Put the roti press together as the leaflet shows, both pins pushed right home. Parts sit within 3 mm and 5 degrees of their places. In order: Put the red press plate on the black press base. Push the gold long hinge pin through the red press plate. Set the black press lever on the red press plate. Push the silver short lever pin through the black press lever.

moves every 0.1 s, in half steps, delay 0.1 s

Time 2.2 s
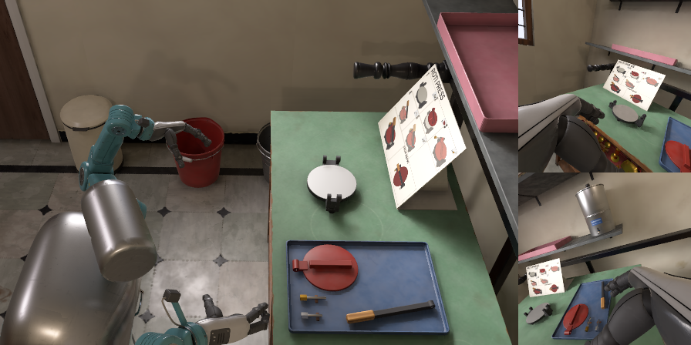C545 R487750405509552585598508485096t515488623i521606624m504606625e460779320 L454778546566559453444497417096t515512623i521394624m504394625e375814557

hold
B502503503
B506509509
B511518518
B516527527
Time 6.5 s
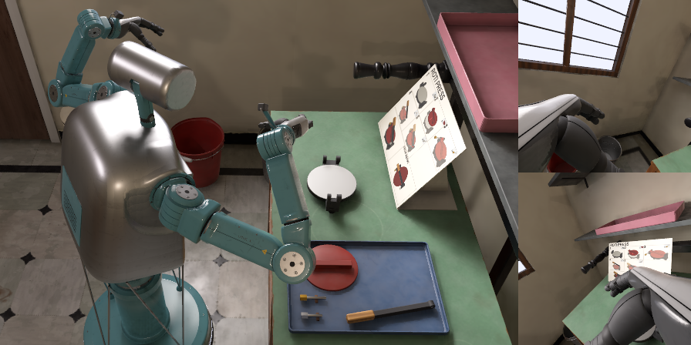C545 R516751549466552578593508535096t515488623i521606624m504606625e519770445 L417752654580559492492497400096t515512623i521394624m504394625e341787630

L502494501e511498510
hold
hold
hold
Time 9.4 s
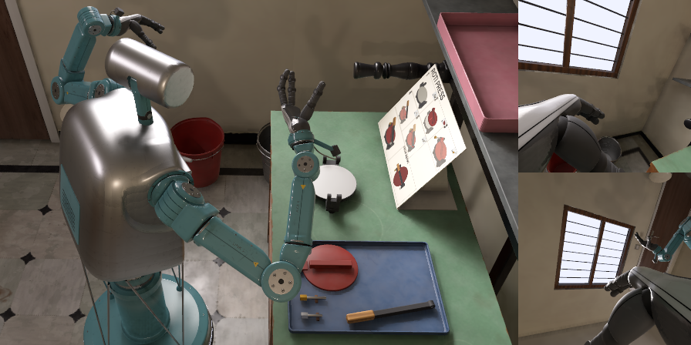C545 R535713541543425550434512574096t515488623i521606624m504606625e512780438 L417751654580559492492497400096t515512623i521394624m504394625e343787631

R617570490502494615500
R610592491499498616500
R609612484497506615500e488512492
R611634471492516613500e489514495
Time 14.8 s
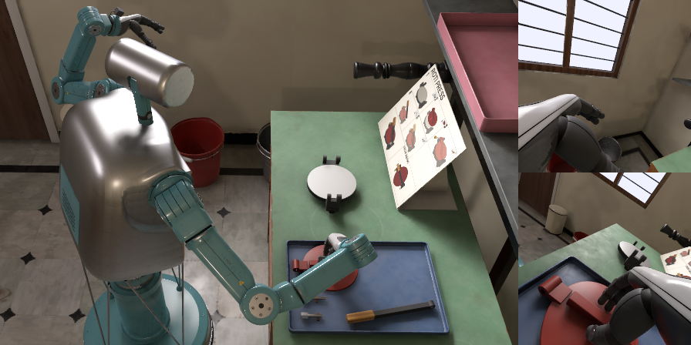C545 R550831491483598500500500600028t515525624i521568625m504568625e500799436 L417751654580559492492497400096t515512623i521394624m504394625e343787631

Rt500504500i500495500m500495500
Rt500504500i500495500m500495500
Rt500504500i500495500m500495500
Rt500504500i500495500m500495500
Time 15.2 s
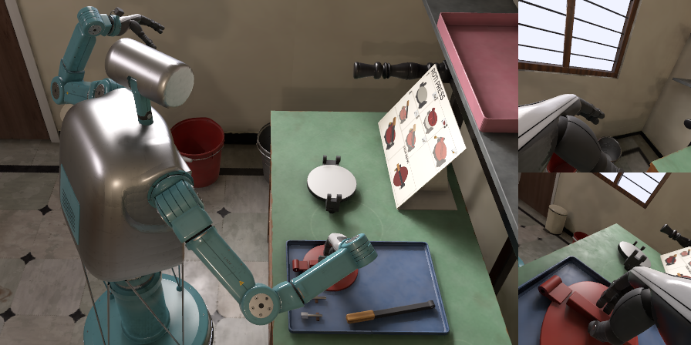C545 R550831491483598500500500600018t516530624i521563625m504563625e500798436 L417751654580559492492497400096t515512623i521394624m504394625e343787631

Rt500504500i500495500m500495500
Rt500503499i500498499m500499499
Rt501512496i500493497m500496498
Rt502520492i499488495m500494496
Rt502523491i499486494m500492496
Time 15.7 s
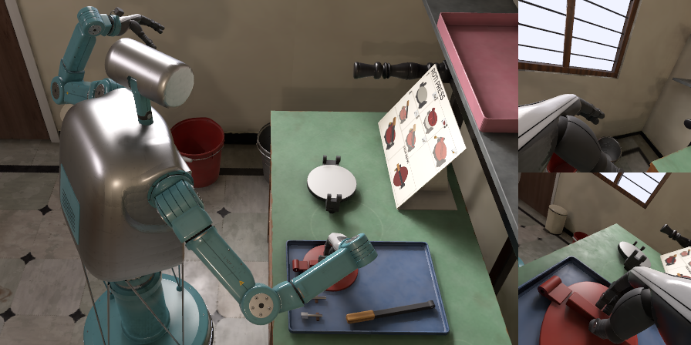C545 R550831491483598500500500600013t516533624i521561625m504561625e500799436 L417751654580559492492497400096t515512623i521394624m504394625e343787631

R500492500t502522492i499485495
R502476501
R502452501
R499430502
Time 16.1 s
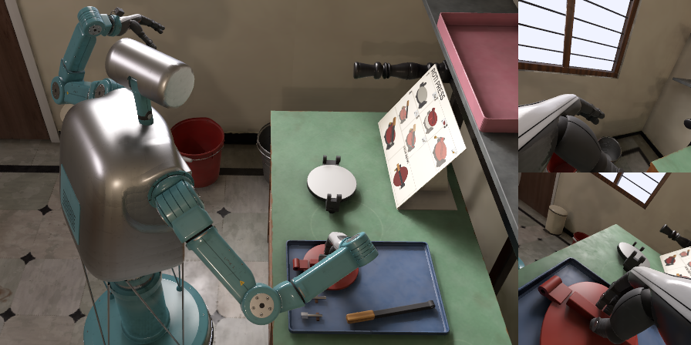C545 R550827491482598500500500600013t515533624i521560625m504561625e501797436 L417751654580559492492497400096t515512623i521394624m504394625e343787631

R501418512501506498500
R502418530501518498500
R505436547503528499500
R507466557504532497500
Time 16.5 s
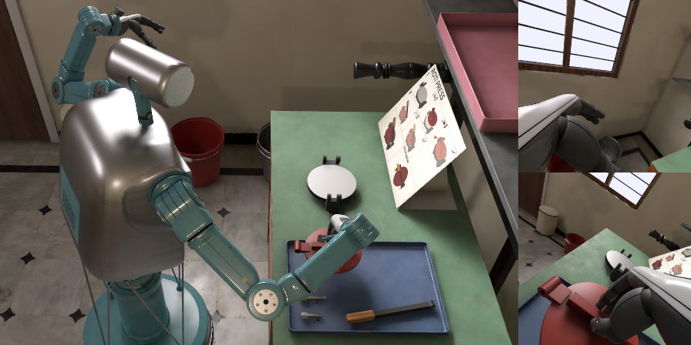C545 R550812497484599502511499599013t515533624i521560625m504561625e504793437 L417751654580559492492497400096t515512623i521394624m504394625e343787631

R507486562504536497500
R506492564504538497500
R506492564504536497500
R506492564505536496500
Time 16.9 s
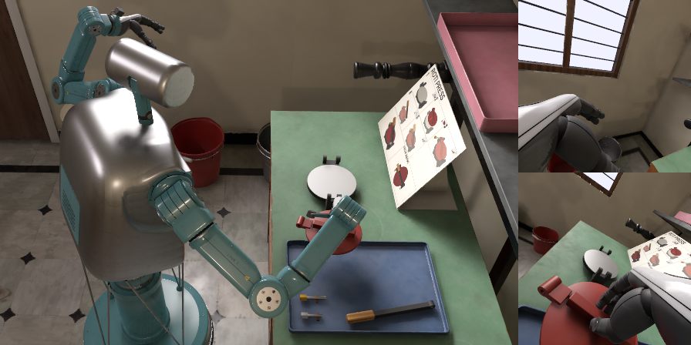C545 R552810510487599508537497593013t515533624i521560625m504561625e505796441 L417751654580559492492497400096t515512623i521394624m504394625e343787631

R506492564505538496500
R504492563504538497500
R504492563504536497500
R506492564502536496500
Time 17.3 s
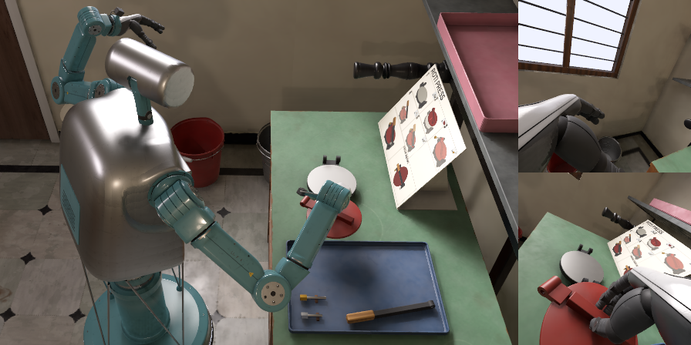C545 R553809524492599513561494579013t515533624i521560625m504561625e507800448 L417751654580559492492497400096t515512623i521394624m504394625e343787631

R506492564503538495500
R504492563505538496500
R504492563504536497500
R506492564504536497500
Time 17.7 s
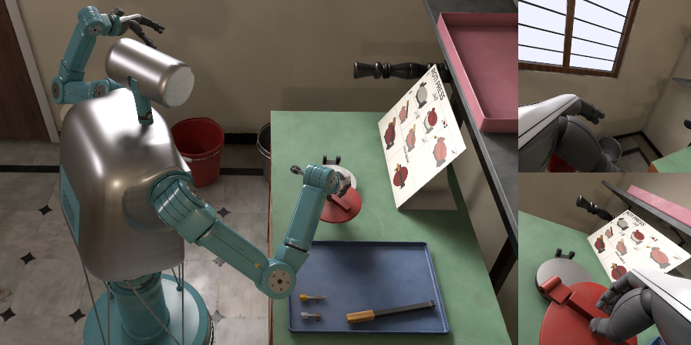C545 R555808538499599517580491559013t515533624i521560625m504561625e510803460 L417751654580559492492497400096t515512623i521394624m504394625e343787631

R506492564504536497500
R504492563502536496500
R504492563503538495500
R505492565503538495500
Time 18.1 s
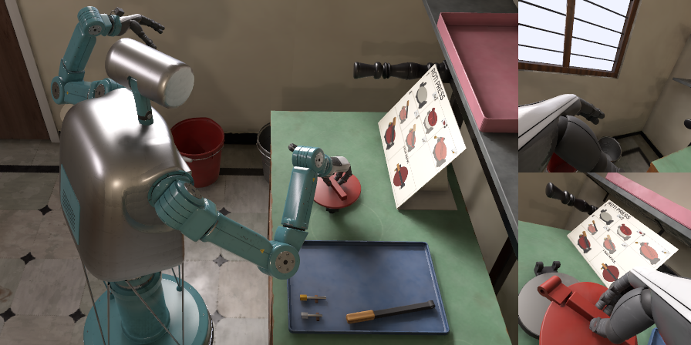C545 R557808552506598518593488535013t515533624i521560625m504561625e512804477 L417751654580559492493497400096t515512623i521394624m504394625e343787631

R505492565502536496500
R504492563504536497500
R505494561504536497500
R504498558502532496500e499478569
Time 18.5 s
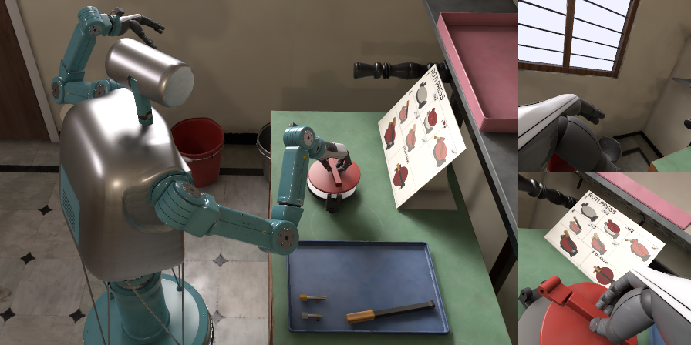C545 R558807566512598518599486508013t515533624i521560625m504561625e511802495 L417751654580559492493497400096t515512623i521394624m504394625e343787631

R501506546502524496500e501478546
R501518525502516496500e496494521
R500522509
R499514502500502500500
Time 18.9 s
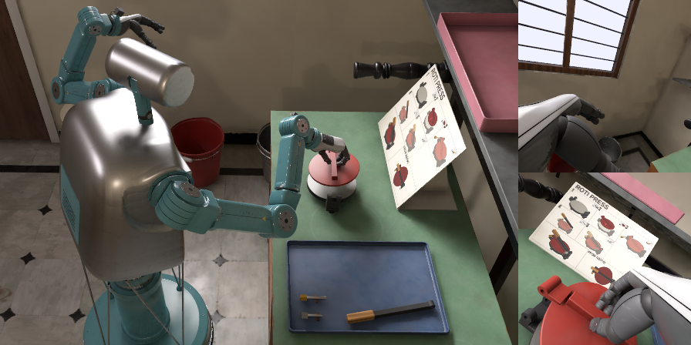C545 R559811572516597516599484495013t515533624i521560625m504561625e511800501 L417751654580559492492497400096t515512623i521394624m504394625e343787631

R500500500
hold
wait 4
R499494497
hold
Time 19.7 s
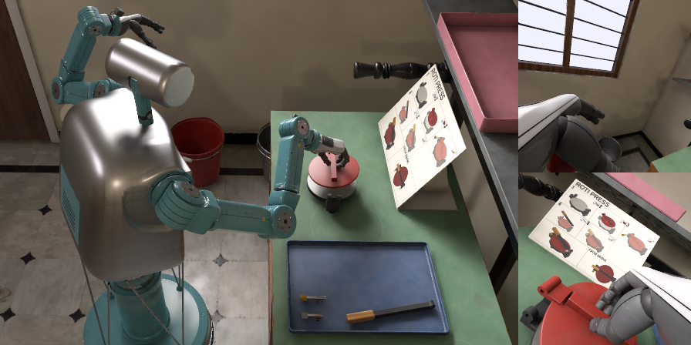C545 R559811572516597516599484495013t515533624i521560625m504561625e511800501 L417751654580559492492497400096t515512623i521394624m504394625e343787631

hold
hold
R500512500499500497500
R500526500
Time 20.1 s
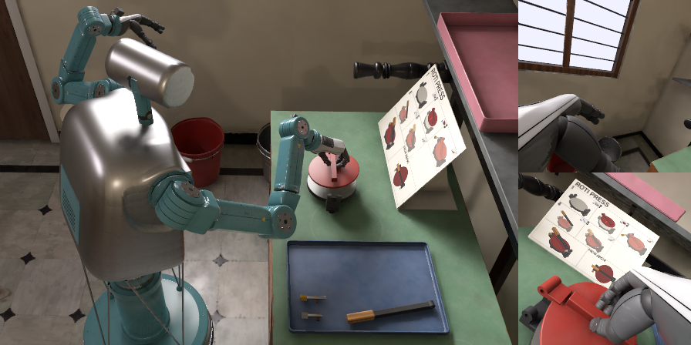C545 R559811572517597516599484495013t515533624i521560625m504561625e510801501 L417751654580559492492497400096t515512623i521394624m504394625e343787631

R500532500498500495500
R502526501
R500516500
R497510501
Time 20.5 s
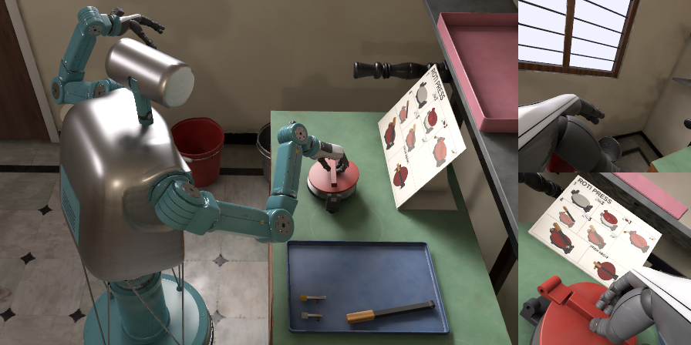C545 R559818572519597515598481495013t515533624i521560625m504561625e509804499 L417751654580559492492497400096t515512623i521394624m504394625e343787631

R496502500
R493498501
R491496500
R491498500
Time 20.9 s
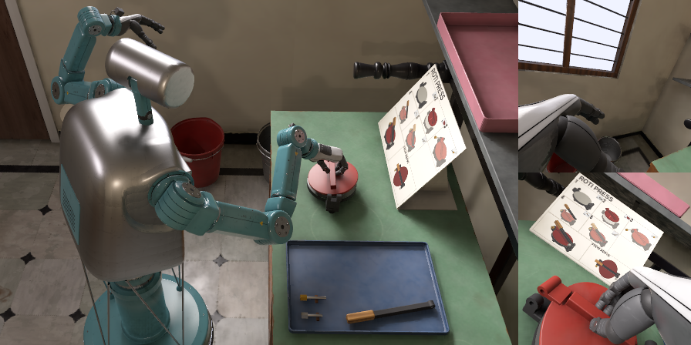C545 R558820572519597515598481495013t515533624i521560625m504561625e508804499 L417751654580559492492497400096t515512623i521394624m504394625e343787631

R497502501499502506500i499485494m501493498
R504504500500500513500
R507504499501500516500
R508504497502500514500
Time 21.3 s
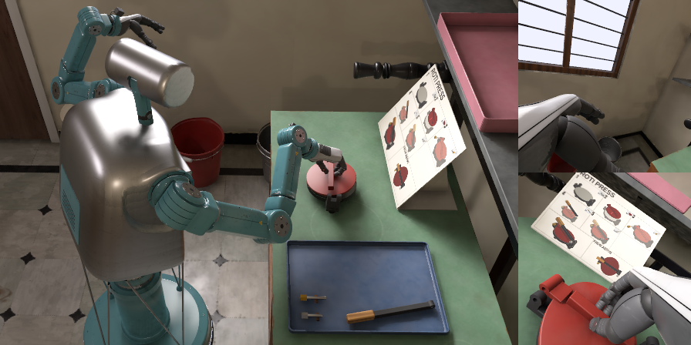C545 R558821572513598515599488494013t516533624i520560625m504560625e508804500 L417751654580559492492497400096t515512623i521394624m504394625e343787631

R507506499503500513500
R507508499502500510500
R504508500
R500506500
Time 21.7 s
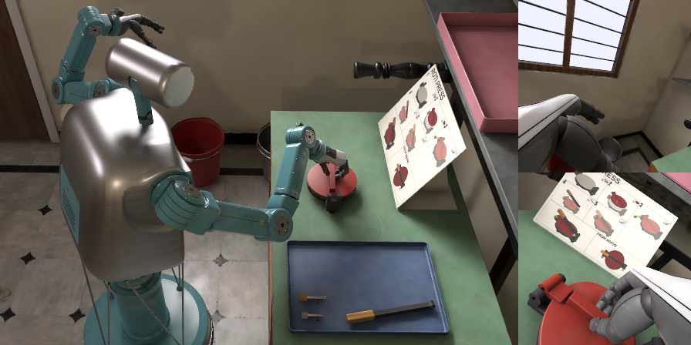C545 R560824572505599516600496494013t516533624i520560625m505560626e508803501 L417751654580559492492497400096t515512623i521394624m504394625e343787631

R498502499500500500500
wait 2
R500500500t500511496i500492497m500496498
Rt499500500i500500501m500499500
Rt500499500i500501500m500501500
Rt500499500i500502500m500502500
Rt500499500i500502499m500503500
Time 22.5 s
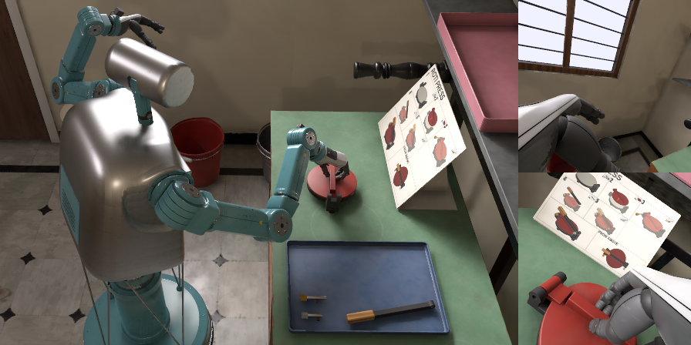C545 R560824572505599516600496494017t515530624i521562626m505562626e508803501 L417751654580559492492497400096t515512623i521394624m504394625e343787631

Rt500498500i500503500m500503500
Rt500491500i500508500m500509500
Rt500491500i500509500m500509500
Rt500493500
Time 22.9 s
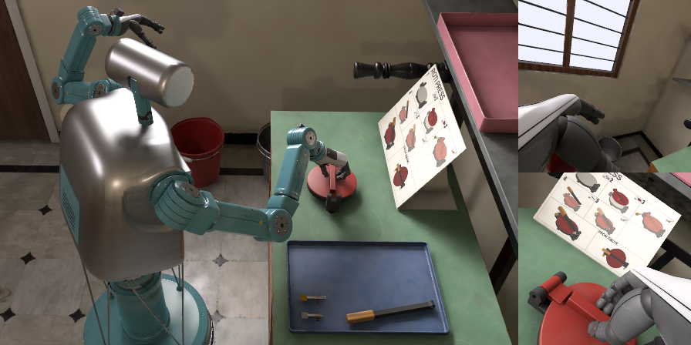C545 R559825572505599516600496494030t515524624i521569625m504569626e508803501 L417751654580559492492497400096t515512623i521394624m504394625e343787631

hold
hold
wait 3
R500494500
R500484500
